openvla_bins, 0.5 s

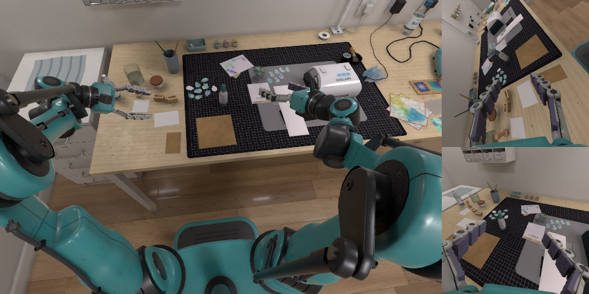R 183 -199 728, -49 -46 74, 87 -25 42, 116. L -257 -146 738, 74 -1 67, 3 100 -2, 68. Camera 1513, 0 -48 -88

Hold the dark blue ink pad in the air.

128 128 128 128 128 128 255 163 112 142 170 105 180 149
